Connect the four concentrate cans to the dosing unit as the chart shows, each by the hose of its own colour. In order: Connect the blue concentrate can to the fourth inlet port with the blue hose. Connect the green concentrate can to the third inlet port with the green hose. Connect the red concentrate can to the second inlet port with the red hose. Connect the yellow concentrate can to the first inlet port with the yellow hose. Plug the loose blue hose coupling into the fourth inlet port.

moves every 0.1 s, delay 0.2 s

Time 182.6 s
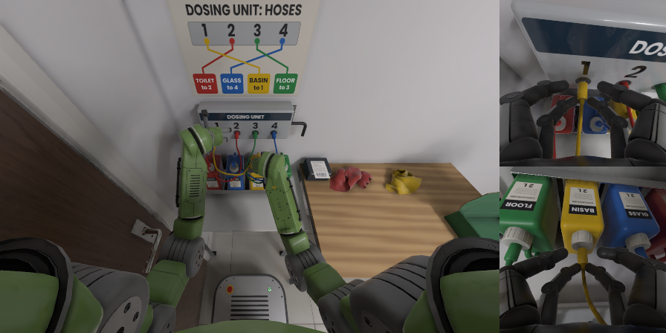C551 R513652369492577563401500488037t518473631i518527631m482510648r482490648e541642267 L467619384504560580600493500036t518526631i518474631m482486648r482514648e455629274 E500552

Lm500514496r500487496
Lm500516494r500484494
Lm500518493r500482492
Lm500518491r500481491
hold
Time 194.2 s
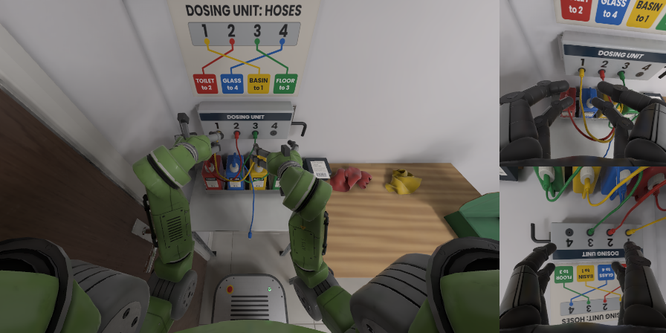C551 R520602345489544589401500488096t518456651i518569651m482553651r482447651e545640254 L465594350505549587600493499036t518526631i518474631m482477647r482523646e453628255 E500552

Rt500510496i500492501m500489498r500511498
Rt500507497i500491501m500491498r500509498
Ri500491500m500492497r500507497
Ri500492500m500493497r500507497
Ri500493499m500495497r500505497
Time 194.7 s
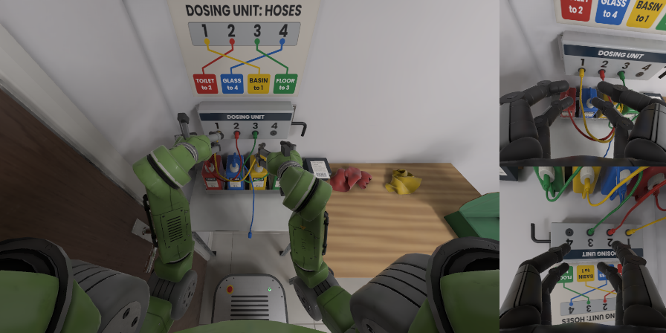C551 R520602345489544589401500488060t518476647i518552654m482531650r482470650e545640254 L465594350505549587600493499036t518526631i518474631m482477647r482523646e453628255 E500552

Ri500493499
R496503494500499502500t500484495i500523493m500514492r500486492
R490509485498498505500t500488489i500520493m500510485r500490485
R483516475496497508500t500494485i500512494m500506485r500494485
R478523467494496510500t500505489i500498497m500497491r500503491
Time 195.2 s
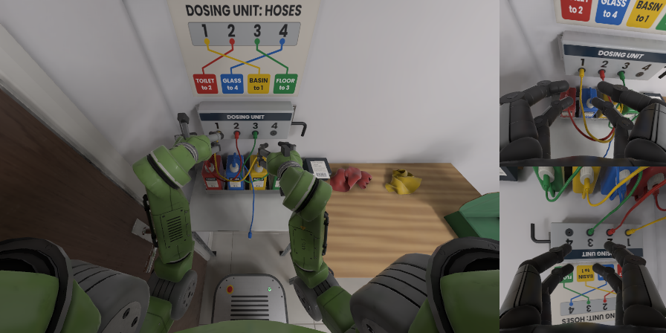C551 R520602344488544589401499487055t518474646i518545653m482525645r482475645e545640253 L465594350505549587600493499036t518526631i518474631m482477647r482523646e453628255 E500552

R477528462491495510500t500506494i500491499m500499497r500501497
R478533462489495510500i500489499m500497499r500503499
R480537466487496509500i500489499
R482542470486498507500t500501500i500488493
R486546474485499504500t500501500i500487488m500498500r500502500
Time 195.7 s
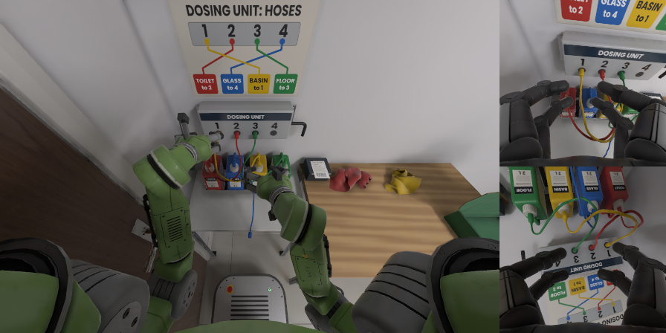C551 R509614329475551582403482482063t518472631i518551647m482529631r482471631e553644240 L465594350505549587600493499036t518526631i518474631m482477647r482523646e453628255 E500552

R489549479485500501500i500487486m500499500r500501500
R492551483486501499500t500497500i500489490
R495552486486502497500t500498500i500497495
R497553487486503496500t500501500i500497498
R499553487487503495500t500503500i500497500
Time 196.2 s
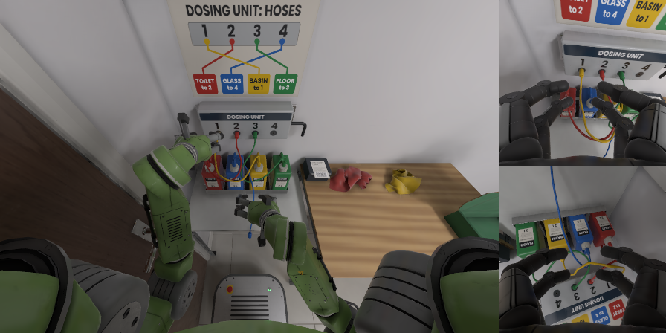C551 R502639316471568567405472487042t518472630i518531632m482527631r482473631e562645232 L465594350505549587600493499036t518526631i518474631m482477647r482523646e453628255 E500552

R499552486487503495500i500497500
R500551485487503495500
R500551484487503494500
R500552482488503493500
R499552482488503492500
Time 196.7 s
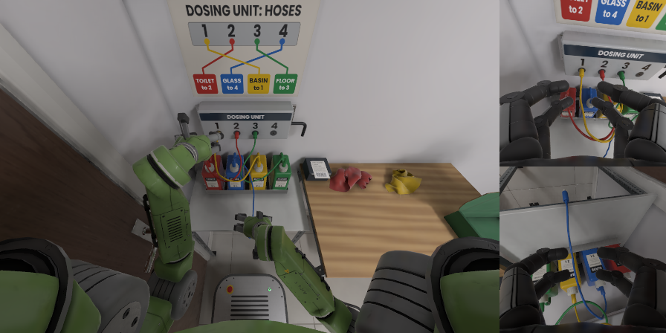C551 R501666309480584551402478499037t518473630i518527631m482527631r482473631e565646230 L465594350505549587600493499036t518526631i518474631m482477647r482523646e453628255 E500552

R498551483488503491500
R498550485489502492500
R499549486491501493500
R500544489493501495500
R501537492496501497500
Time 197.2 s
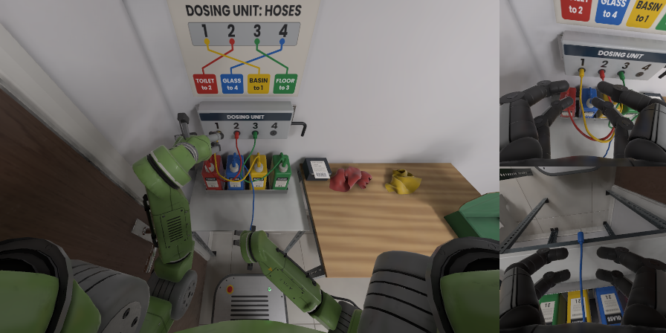C551 R501693300496594533401493507037t518474630i518527631m482527631r482473631e564647233 L465594350505549587600493499036t518526631i518474631m482477647r482523646e453628255 E500552

R501525494
R500511497499500500500
R500502498
hold
hold
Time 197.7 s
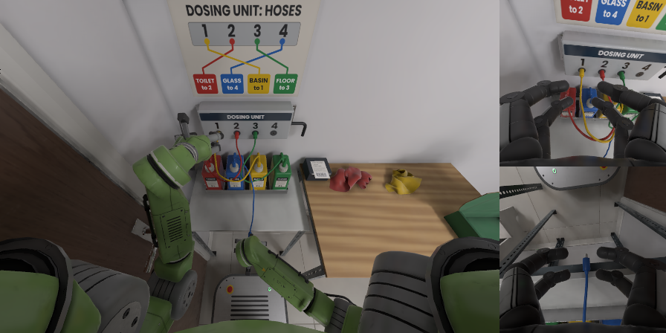C551 R501710297501596526400499509037t518474630i518527631m482527631r482473631e563648235 L465594350505549587600493499036t518526631i518474631m482477647r482523646e453628255 E500552

hold
R500500500
R500500501
hold
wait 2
Rm500492504r500508504
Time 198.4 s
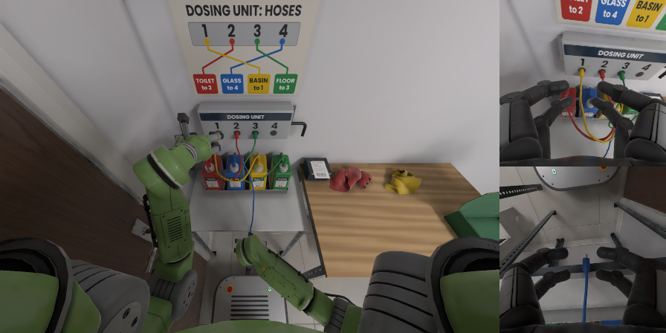C551 R501710297501597526400499509037t518474630i518527631m482527631r482473631e563649235 L465594350505549587600493499036t518526631i518474631m482477647r482523646e453628255 E500552

hold
Rm500492503r500508503
Rm500492503r500508503
Rm500492503r500508503
Rm500494503r500506503
Rm500499504r500501504
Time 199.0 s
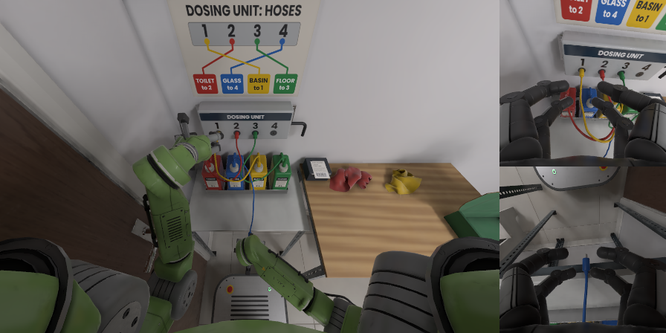C551 R501710297501597526400499509037t518474630i518527631m482517636r482483636e563649235 L465594350505549587600493499036t518526631i518474631m482477647r482523646e453628255 E500552

Rm500502504r500498504
Rm500504504r500496504
Rm500505504r500495504
Rm500505504r500495504
Rm500505504r500495504
R500501501m500504503r500496503
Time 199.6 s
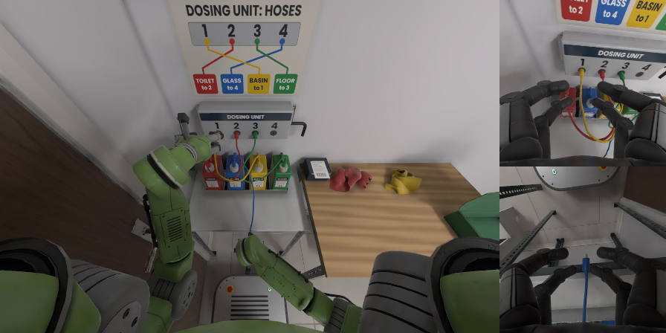C551 R501710297501597526400499509037t518474630i518527631m482518643r482482643e563649235 L465594350505549587600493499036t518526631i518474631m482477647r482523646e453628255 E500552

R499508507501500500500
R497516514
R497518518
R498515518501500500500
R499510516
